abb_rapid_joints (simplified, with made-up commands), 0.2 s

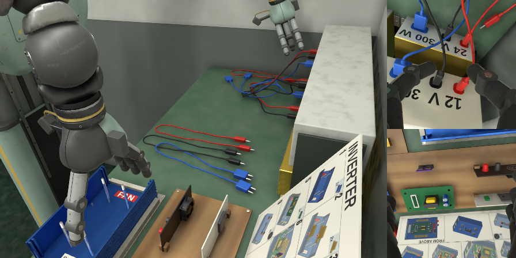R joints 123 50 -124 116 -74 15 62, 474 -281 215, 0 0 -100, 0 100 0, 126, tips 0 -75 145, 23 74 147, 0 74 147, -23 74 147. L joints 86 71 -84 81 -72 -8 26, 606 541 184, 35 5 -94, -29 95 -6, 35, tips 0 27 145, 23 -102 130, 0 -25 147, -23 -102 129. Torso joints 779. Base. Camera 759 -521 567, -38 73 -57, 91 42 -7
T_ROB_R: MoveAbsJ [123.2,50.3,-124.3,116.5,-74.0,14.9,62.1], v10, fine, tool0;
T_ROB_R: g_MoveTo 126.1;
T_ROB_R: Set_thumb [0.0,-75.3,145.1];
T_ROB_R: Set_index [23.0,73.7,146.7];
T_ROB_R: Set_middle [0.0,73.7,146.7];
T_ROB_R: Set_ring [-23.0,73.7,146.7];
T_ROB_L: MoveAbsJ [86.4,70.8,-84.3,80.9,-72.3,-7.7,26.0], v10, fine, tool0;
T_ROB_L: g_MoveTo 34.6;
T_ROB_L: Set_thumb [0.0,27.0,144.9];
T_ROB_L: Set_index [23.0,-101.8,129.6];
T_ROB_L: Set_middle [0.0,-25.3,146.7];
T_ROB_L: Set_ring [-23.0,-102.2,129.1];
Set_torso [778.9];
Set_base [0.0,0.0,0.0];

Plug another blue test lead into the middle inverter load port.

T_ROB_L: MoveAbsJ [85.2,73.6,-83.3,87.5,-73.8,-11.4,38.9], v150, fine, tool0;
T_ROB_L: g_MoveTo 35.2;
T_ROB_L: Set_index [23.0,-102.1,129.4];
T_ROB_L: Set_middle [0.0,-25.5,146.8];
T_ROB_L: Set_ring [-23.0,-101.7,129.6];
